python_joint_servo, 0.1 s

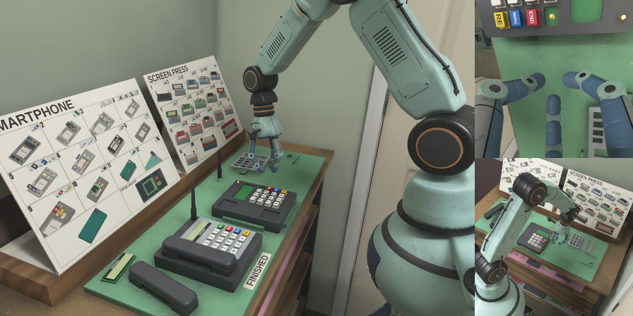R joints 26 28 107 8 53 6, 367 -168 74, -20 16 -97, 77 -59 -25, 24, tips 0 -20 147, 18 10 147, -17 9 147. Torso joints 282. Base. Camera 159 755 526, 29 -86 -41, -95 -32 2
arm.servo_j([0.446, 0.483, 1.874, 0.139, 0.920, 0.112])
arm.gripper.move(0.024)
arm.move_thumb(0.000, -0.020, 0.147)
arm.move_index(0.018, 0.010, 0.147)
arm.move_middle(-0.017, 0.009, 0.147)
torso.move(0.282)
base.move(0.000, 0.000, 0.000)

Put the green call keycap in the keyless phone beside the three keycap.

arm.servo_j([0.548, 0.497, 1.849, 0.109, 0.870, 0.076])
arm.move_thumb(0.000, -0.020, 0.146)
arm.move_middle(-0.018, 0.010, 0.147)
